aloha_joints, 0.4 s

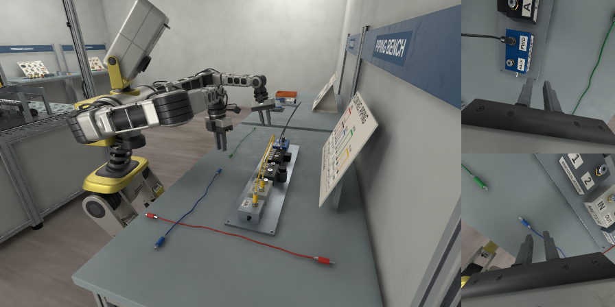R joints 103 9 -94 98 97 -87 37, 390 32 129, 9 -3 -100, 77 -63 9, 21. L joints 106 57 -105 79 98 -77 -82, 546 364 128, 22 -7 -97, -95 21 -23, 21. Torso joints 382. Base. Camera 594 -809 497, -18 89 -42, 98 19 -2
[1.846, 0.992, -1.835, 1.373, 1.707, -1.338, -1.427, 0.19, 1.803, 0.156, -1.649, 1.703, 1.700, -1.527, 0.643, 0.20, 0.382, 0.000, 0.000, 0.000]

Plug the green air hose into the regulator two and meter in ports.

[1.840, 0.888, -1.913, 1.182, 1.583, -1.379, -1.698, 0.29, 1.762, -0.075, -1.665, 1.398, 1.830, -1.691, 0.481, 0.27, 0.383, 0.000, 0.000, 0.000]
